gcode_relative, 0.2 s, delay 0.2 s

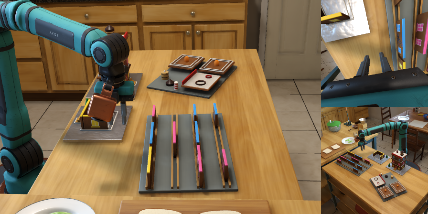R 607 -185 977, 0 0 -100, 96 27 0, 29. Base. Camera 1120 -1228 1597, -30 84 -45, 95 31 -5

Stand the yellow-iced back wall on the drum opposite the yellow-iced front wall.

G91 G1 X34.9 Y-26.9 Z-7.0 A0.3 B0.3 C0.4 S28.9
